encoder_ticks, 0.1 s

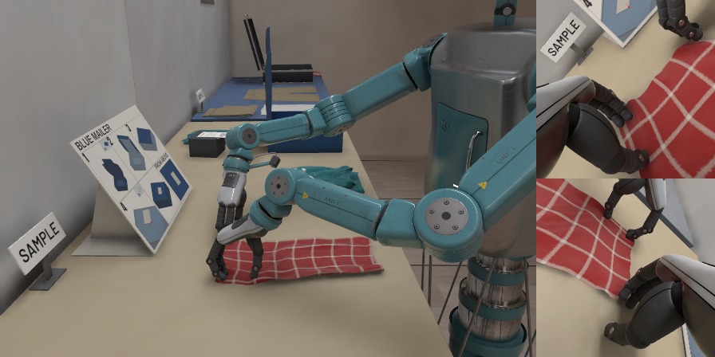R joints 63 21 -55 59 73 -61 -42, 607 -122 23, 2 -5 -100, 44 90 -3, 35, tips 15 23 124, 21 75 125, 4 71 125. L joints 54 13 -54 74 23 -64 33, 606 62 15, 0 0 -100, -96 26 0, 45, tips 15 -17 124, 21 -76 125, 4 -76 125. Torso joints 297. Base. Camera 629 868 503, -10 -94 -34, -99 12 -2
2761,2283,1427,2721,2874,1359,1570,35,15,23,124,21,75,125,4,71,125,2661,2196,1436,2894,2314,1318,2420,45,15,-17,124,21,-76,125,4,-76,125,297,0,0,2048

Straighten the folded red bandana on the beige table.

2748,2309,1430,2802,2818,1373,1727,38,15,21,124,21,75,126,4,74,125,2661,2195,1435,2889,2316,1318,2417,46,14,-16,124,21,-76,125,3,-76,126,297,0,0,2048
